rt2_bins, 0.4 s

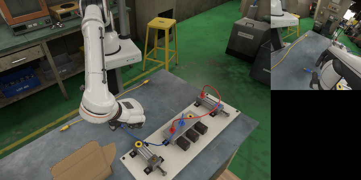R 637 -88 870, -21 -14 -97, -29 95 -7, 12, tips 24 43 155, 25 91 157, 9 62 105, -14 57 94, -31 56 84. Base. Camera 1126 -182 1476, -72 23 -65, 36 93 -6

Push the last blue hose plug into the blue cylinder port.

0 123 126 115 126 128 127 232 128 128 128 128 128 128 128 128 128 128 128 128 128 128 128 128 128 128
